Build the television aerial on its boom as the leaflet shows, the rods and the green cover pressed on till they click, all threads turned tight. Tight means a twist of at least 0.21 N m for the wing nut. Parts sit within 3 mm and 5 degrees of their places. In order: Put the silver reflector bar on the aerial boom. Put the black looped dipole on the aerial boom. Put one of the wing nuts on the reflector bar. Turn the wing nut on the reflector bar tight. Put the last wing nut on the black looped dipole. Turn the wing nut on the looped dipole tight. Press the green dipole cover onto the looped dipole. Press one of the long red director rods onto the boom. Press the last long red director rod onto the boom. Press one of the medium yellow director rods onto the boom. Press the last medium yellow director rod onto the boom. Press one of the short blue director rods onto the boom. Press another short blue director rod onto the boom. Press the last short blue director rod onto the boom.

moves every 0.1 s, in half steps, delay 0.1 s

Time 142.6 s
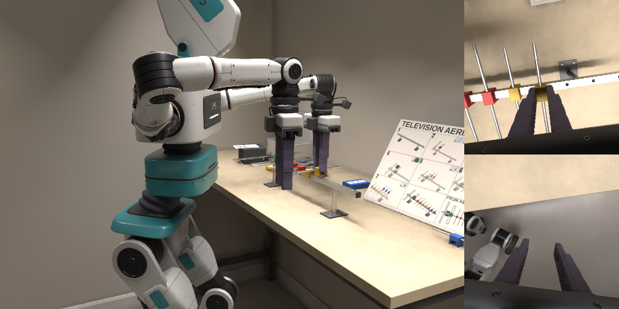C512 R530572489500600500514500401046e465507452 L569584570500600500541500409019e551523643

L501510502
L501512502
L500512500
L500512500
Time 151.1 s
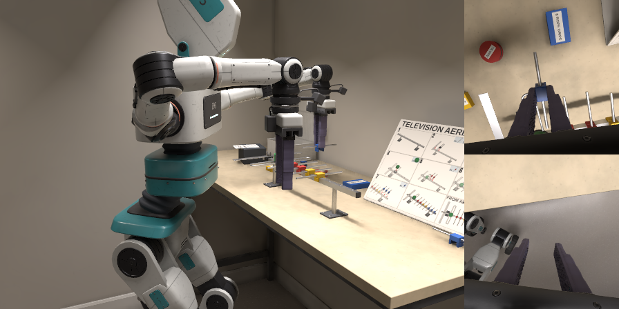C512 R530572489500600500514500401046e465507452 L579576626500600500534500406019e537525685

L490498379499496498500e542486415
L490498377497496499500
L490498377
L490498377498498501500
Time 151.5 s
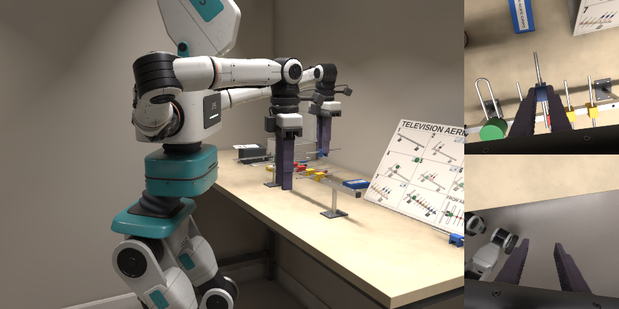C512 R530573489500600500514500401046e465507452 L577576599500600500537500407019e546522666

L490498377500496500500
L490506379499496498500e509490392
L491516381497496499500e502496394
L494528403
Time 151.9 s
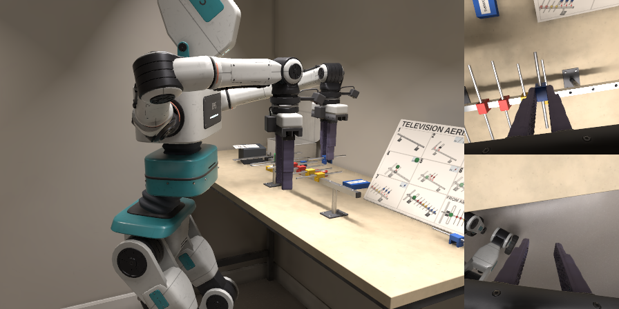C512 R530572489500600500514500401046e465507452 L575576572499600501540501408019e550521642

L496542442
L500538475
hold
L500504500499500498500
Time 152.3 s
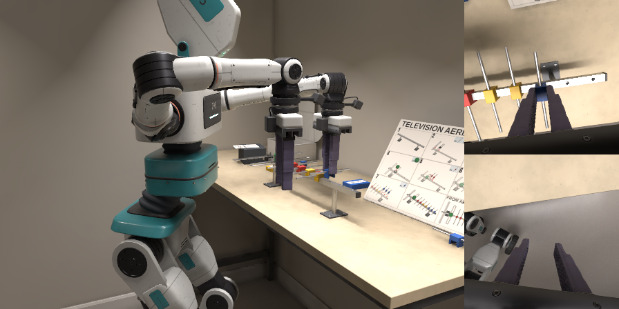C512 R530573489500600500514500401046e465507452 L574583558499600500541500409019e550524629

hold
hold
hold
L501506502502498499500
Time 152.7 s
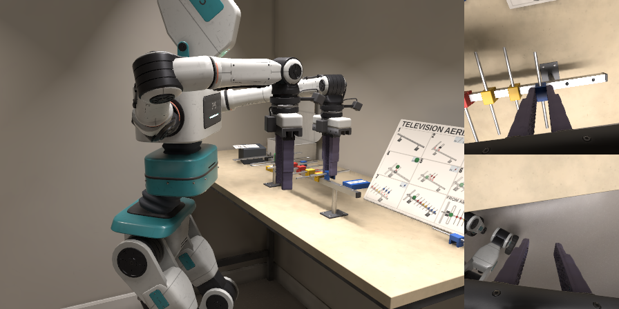C512 R530572489500600500514500401046e465507452 L574584558500600500541500409019e550524629

L501510502504498499500
L500512500
L500510500
L500512500
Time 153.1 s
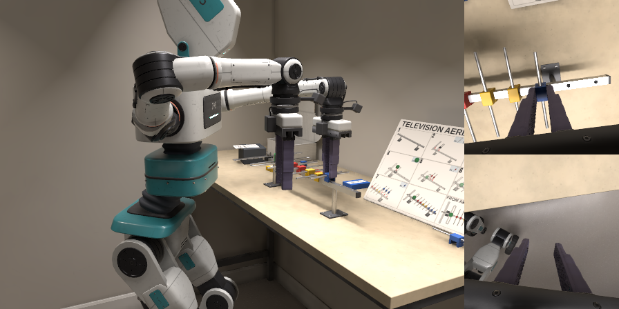C512 R530572489500600500514500401046e465507452 L574586558501600502542501409019e550525628

L500512500
L500512500
L500510500
L500510500
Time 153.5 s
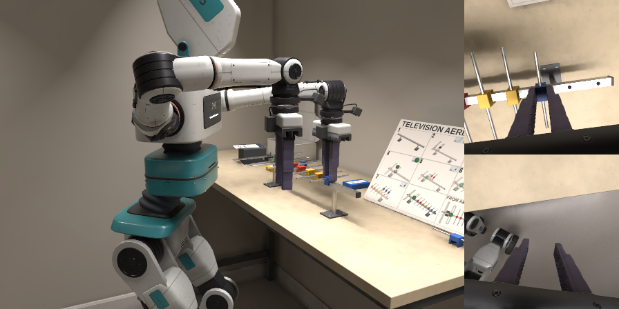C512 R530572489500600500514500401046e465507452 L574588558501600501541501409019e550526628

L500514500
L500520500
L500524500
L500528500
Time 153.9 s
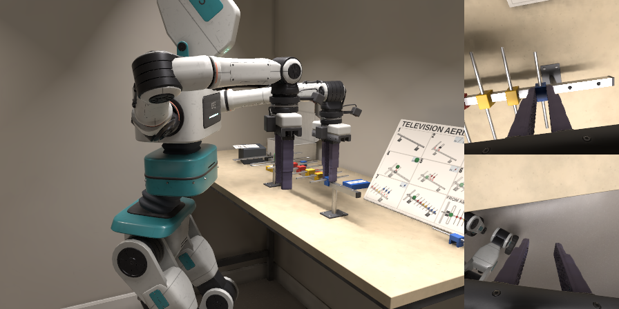C512 R530572489500600500514500401046e465507452 L574589558501600501542500409019e551526629

L500530500
L502502499
hold
hold
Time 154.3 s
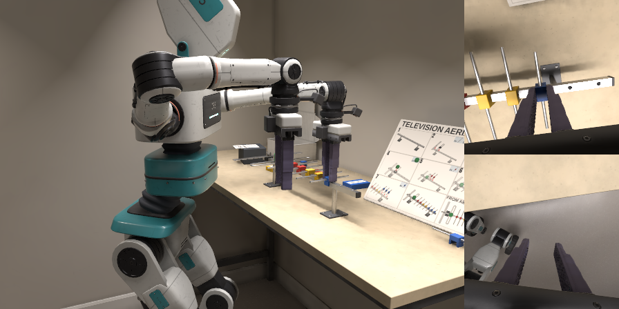C512 R530573489500600500514500401046e465507452 L574589558500600501542501409019e551527629

hold
hold
hold
L500500500500500500500
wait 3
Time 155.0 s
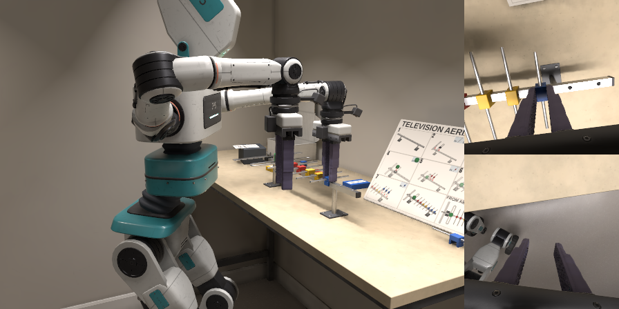C512 R530572489500600500514500401046e465507452 L574589558500600501542500409019e551527629

L500500500500500500519
hold
hold
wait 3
L500494500
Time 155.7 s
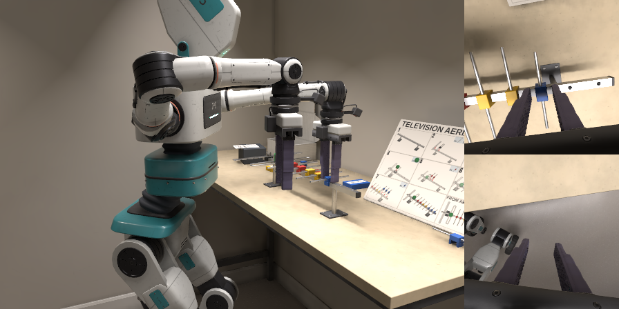C512 R530572489500600500514500401046e465507452 L574589558500600501542500409038e551527629

L501472502502500499500
L501454516
L501448550
L503456587
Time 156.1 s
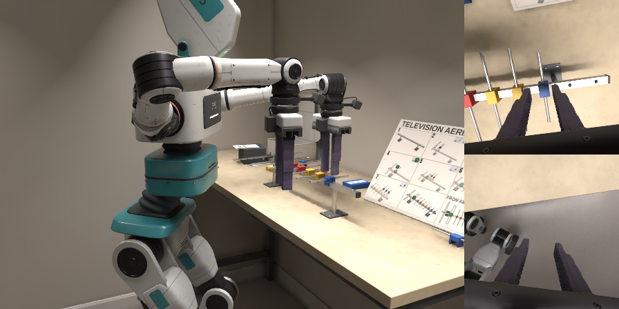C512 R530573489500600500514500401046e465507452 L574582561501600502541501409038e550524629

L504478610
L503498621e491502616
L502508623e483504615
L502508623
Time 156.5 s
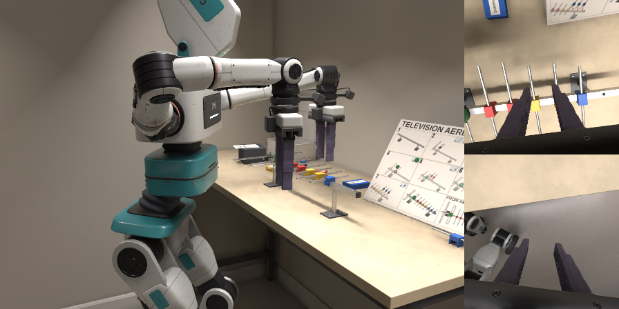C512 R530573489500600500514500401046e465507452 L575578585501600501542500409038e550522651

L505508625
L505508625
L502508623501500502500
L502508623e447508589
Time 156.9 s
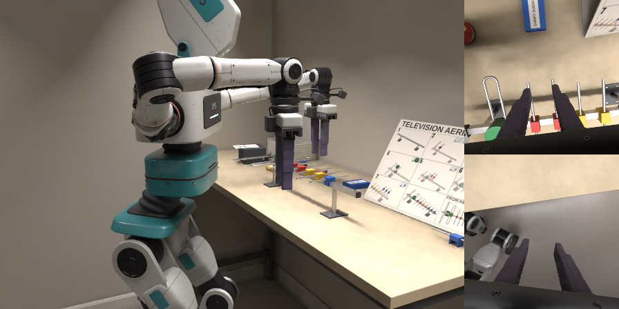C512 R530572489500600500514500401046e465507452 L576579612501600501542500409038e543525675

L504508623
L503508621
L504508623
L504510623
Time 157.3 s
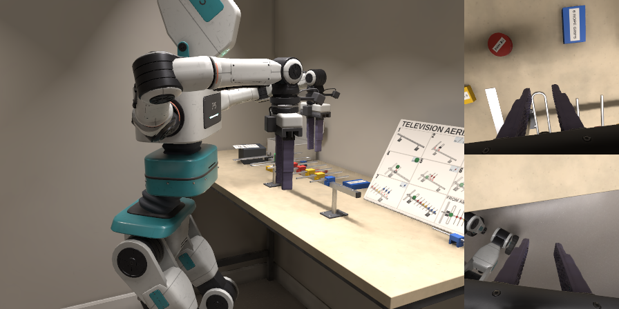C512 R530572489500600500514500401046e465507452 L576581638501600500541500409038e530528693

L504512623
L503516621
L503522621
L503530619
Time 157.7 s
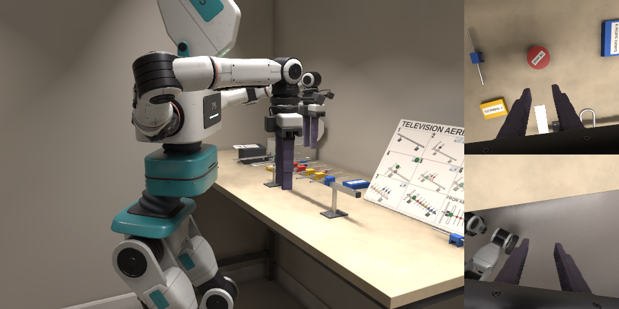C512 R530572489500600500514500401046e465507452 L577584665500600500542500409038e517532705

L505532618
L504536616
L504538616
L503540606
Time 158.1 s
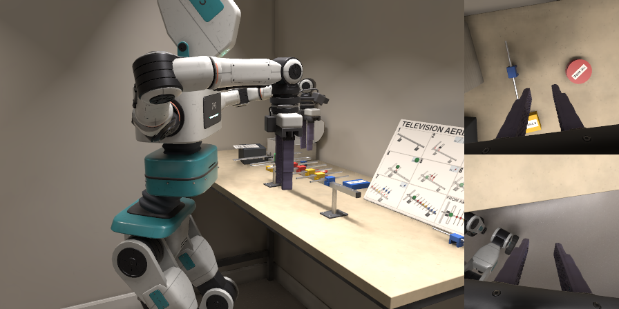C512 R530572489500600500514500401046e465507452 L578592691500600500542500409038e507535710

L502538579
L503532547
L500518521
hold
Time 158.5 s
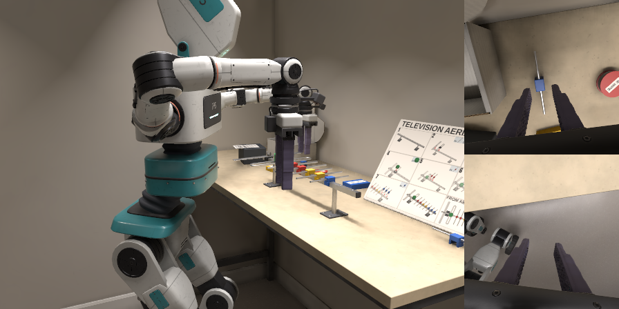C512 R530572489500600500514500401046e465507452 L578599706500600500542500409038e503536712

L500500500
hold
L502504499
L502512499498502501500
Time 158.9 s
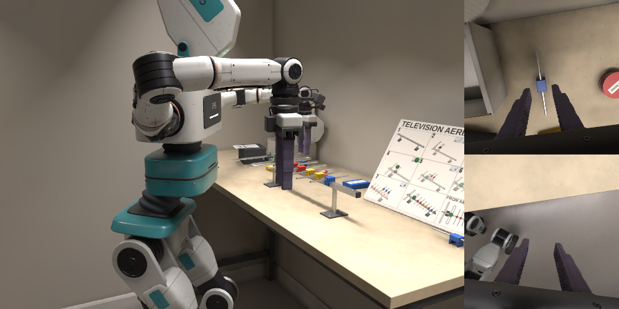C512 R530572489500600500514500401046e465507452 L578599706500600501542501409038e503536712

L500524500
L500538500
L500544500
L500538500
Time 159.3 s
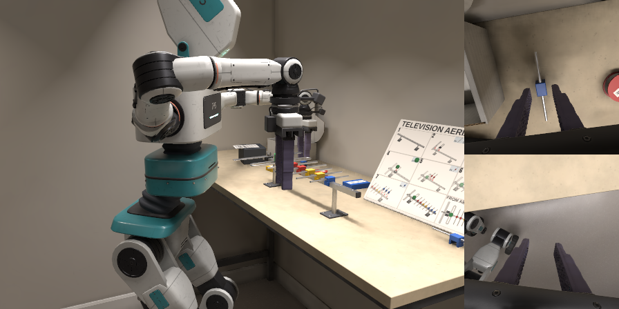C512 R530572489500600500514500401046e465507452 L578606706500600500541500409038e503536712

L500528500
hold
hold
hold
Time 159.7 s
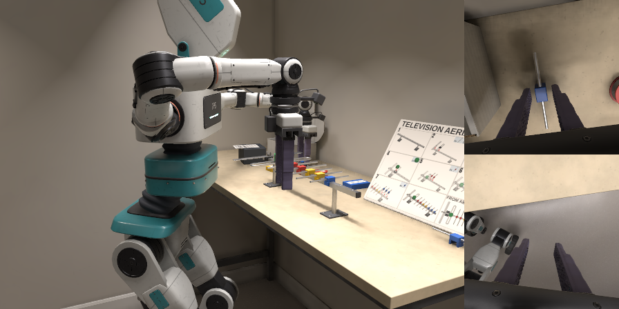C512 R530572489500600500514500401046e465507452 L578610706500600500541500409038e504537712

hold
L500500500500502500462
hold
hold
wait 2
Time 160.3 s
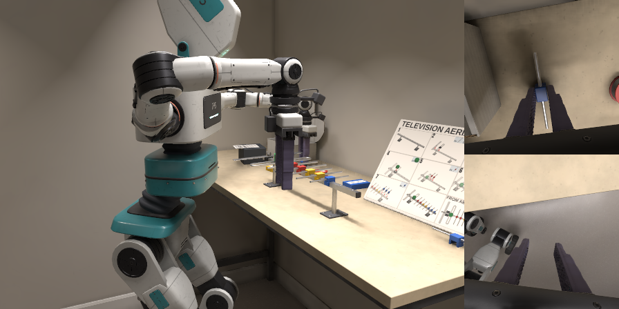C512 R530572489500600500514500401046e465507452 L578610706500600500540500408019e504537712

L500486500
L499466498
L494442489
L487420479
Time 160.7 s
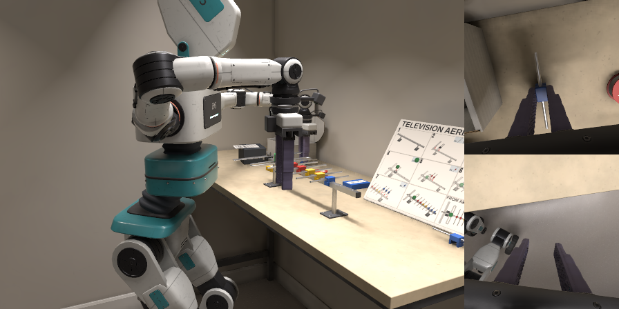C512 R530572489500600500514500401046e465507452 L578607706500600500540500408019e503537712

L479414462
L470422447
L465430438
L465432436
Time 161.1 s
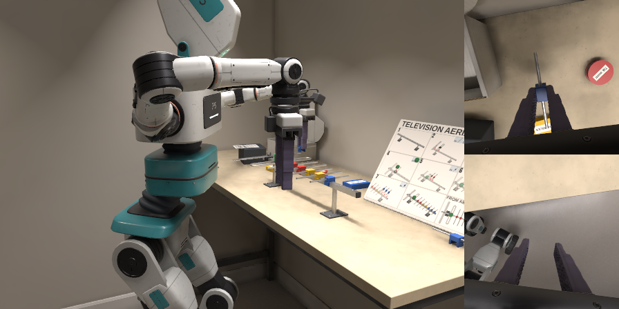C512 R530572489500600500514500401046e465507452 L574590698501600501540500408019e501535713

L466432433
L465434431e511488494
L469444443e510488493
L478460459e510488493
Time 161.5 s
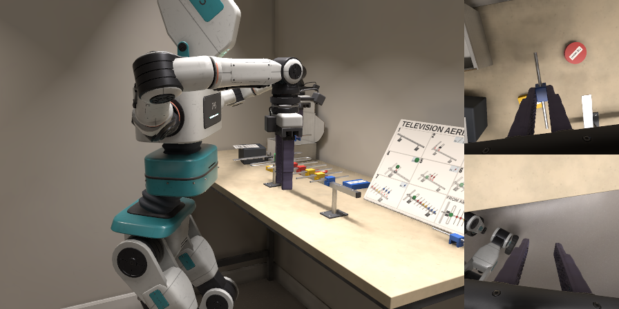C512 R530572489500600500514500401046e465506452 L566575684501600501540500408019e501533713

L488478476
hold
hold
L499500498
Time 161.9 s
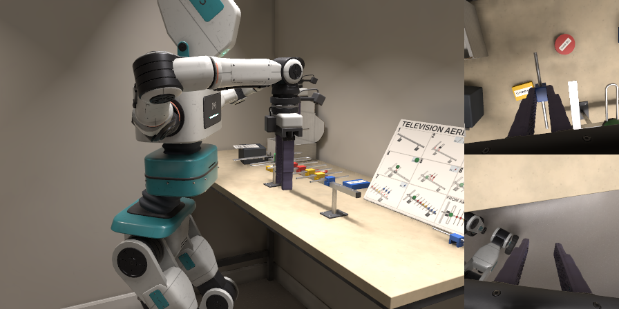C512 R530572489500600500514500401046e465507452 L563569679500600500540500408019e503532712

L499500498 B495500497
B482500491
B467500483
B454501477
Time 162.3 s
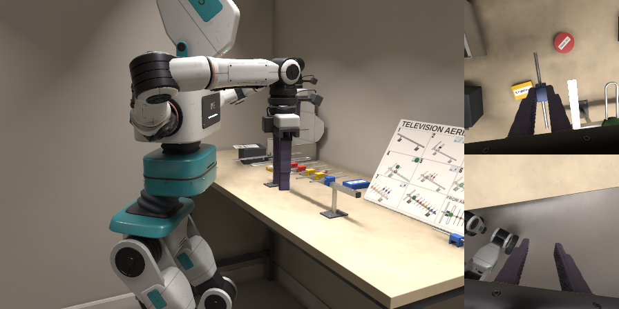C512 R527573489499600500513500401046e461507453 L562570678500600500539500408019e502532712

R496498499 B446502473
L500500500 B444502472
B447501473
B455501477
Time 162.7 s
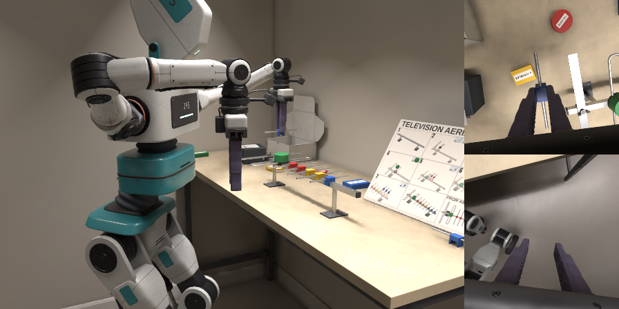C512 R497572489500600500505500400046e429507458 L547569675500600500532500405019e490532713

B468500483
R504502501 L503502501 B484500491
B500500494
B513500487
